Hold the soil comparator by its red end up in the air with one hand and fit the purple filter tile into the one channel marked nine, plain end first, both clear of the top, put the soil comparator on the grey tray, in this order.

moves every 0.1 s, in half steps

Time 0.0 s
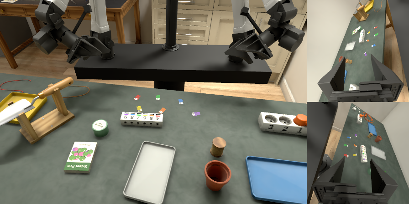C542 R455600431576554463483461410075 L568599426419539456487561578075

L500500500500500500493
L500502498495506495500
L499504494490514489500
L498508484478530477500
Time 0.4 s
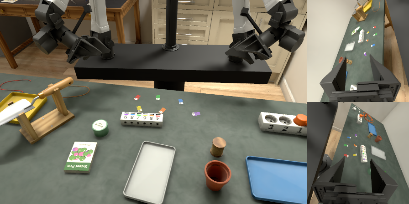C542 R455600431576554463483461410075 L567599426418540458492564577068

L492510475464548465500
L486518462448566453500
L478526451438578449500
L471534440430586450500
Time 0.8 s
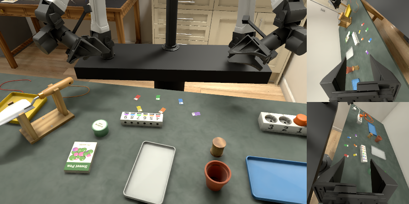C542 R455600431576554463483461410075 L565602420417551476535579550068

L463540429428590454500
L451544418425592459500
L438548410426592463500
L421552409424594467500
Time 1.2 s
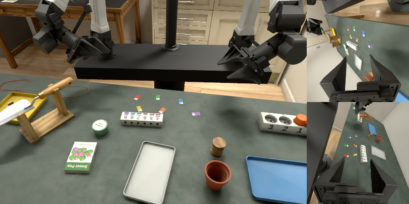C542 R455600431576554463483461410075 L556610407423564495564576487068

L408556413425594471500
L390558418425594475500
L377558424426594481500
L360558430429592485500
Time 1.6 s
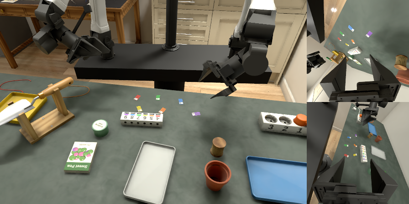C542 R455600431576554463483461410075 L539619393433574504548548427068

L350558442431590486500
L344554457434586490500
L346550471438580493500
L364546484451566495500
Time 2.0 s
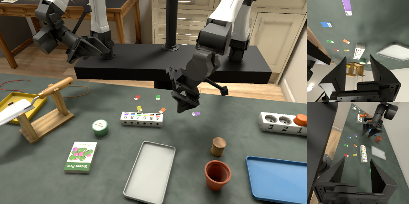C542 R455600431576554463483461410075 L514627387440580506507513401068

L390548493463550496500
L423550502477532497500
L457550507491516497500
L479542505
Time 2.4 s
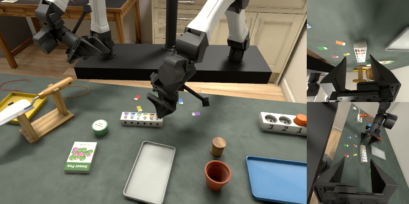C542 R455600431576554463483461410075 L503635388442581508490502401068

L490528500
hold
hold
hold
